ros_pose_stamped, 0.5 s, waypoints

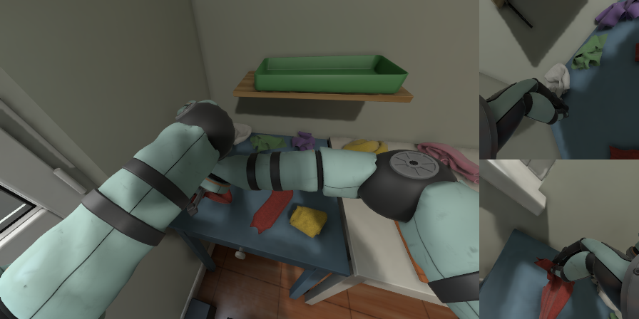R 453 266 848, 5 9 -99, 42 90 11, 0, tips 14 38 103, 19 48 105, 4 45 104. L 708 298 853, 0 0 -100, -100 7 0, 0, tips 12 -33 104, 18 -40 105, 3 -41 105. Base. Head 17 29. Camera 218 27 1259, 68 26 -68, 29 -96 -8
right_pose: {position: {x: 0.4528, y: 0.2656, z: 0.8475}, orientation: {x: 0.219, y: 0.974, z: 0.051, w: 0.013}}
right_gripper: {position: 0.0000}
right_thumb: {thumb_x: 0.0141, thumb_y: 0.0382, thumb_z: 0.1027}
right_index: {index_x: 0.0194, index_y: 0.0478, index_z: 0.1048}
right_middle: {middle_x: 0.0039, middle_y: 0.0452, middle_z: 0.1042}
left_pose: {position: {x: 0.7078, y: 0.2978, z: 0.8526}, orientation: {x: -0.682, y: 0.732, z: 0.000, w: 0.001}}
left_gripper: {position: 0.0000}
left_thumb: {thumb_x: 0.0116, thumb_y: -0.0331, thumb_z: 0.1041}
left_index: {index_x: 0.0178, index_y: -0.0399, index_z: 0.1047}
left_middle: {middle_x: 0.0031, middle_y: -0.0412, middle_z: 0.1049}
base: {forward: 0.0000, left: 0.0000, turn_left: 0.000}
head: {pan: 0.300, tilt: 0.500}

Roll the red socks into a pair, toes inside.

right_pose: {position: {x: 0.4532, y: 0.2661, z: 0.8470}, orientation: {x: 0.218, y: 0.975, z: 0.043, w: 0.011}}
right_thumb: {thumb_x: 0.0169, thumb_y: 0.0631, thumb_z: 0.0884}
right_index: {index_x: 0.0164, index_y: 0.0293, index_z: 0.0958}
right_middle: {middle_x: 0.0041, middle_y: 0.0373, middle_z: 0.1002}
left_pose: {position: {x: 0.7067, y: 0.3090, z: 0.8525}, orientation: {x: -0.682, y: 0.732, z: -0.001, w: 0.000}}
left_thumb: {thumb_x: 0.0130, thumb_y: -0.0374, thumb_z: 0.1038}
left_index: {index_x: 0.0188, index_y: -0.0398, index_z: 0.1046}
left_middle: {middle_x: 0.0032, middle_y: -0.0408, middle_z: 0.1047}
base: {forward: -0.0001, left: -0.0056, turn_left: -0.005}
